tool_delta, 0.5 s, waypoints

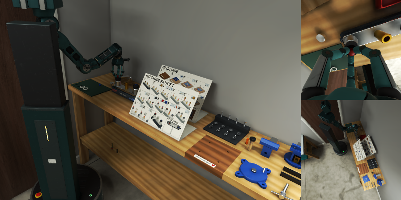R -224 648 1680, 0 100 0, -1 0 -100, 13, tips 0 -13 151, 14 8 151, -13 8 151. Base. Camera 791, 2 45 89, 100 -5 0

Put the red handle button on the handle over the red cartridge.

R500500500500500500508t500495501i504502501m496503501 B500500500
